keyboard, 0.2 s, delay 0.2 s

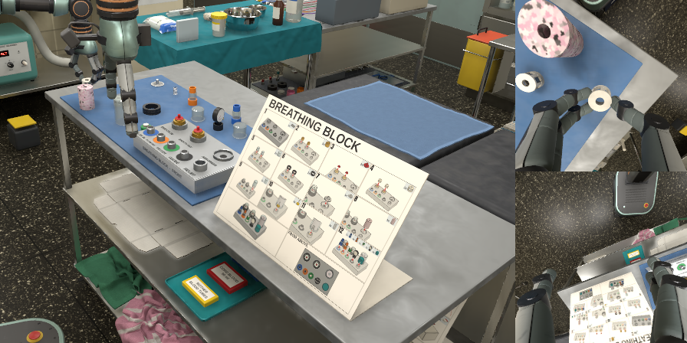R -193 372 811, 0 100 0, -34 0 94, 126, tips 0 -75 146, 12 74 147, -12 74 147. L -511 674 1671, 0 100 0, -92 0 38, 22, tips 0 20 145, 12 -21 146, -12 -18 146. Base. Camera 736, 3 51 86, 100 -6 0

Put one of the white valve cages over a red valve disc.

L> d32 r18 s27 x15 thumb 0 3 1 middle 0 -2 1
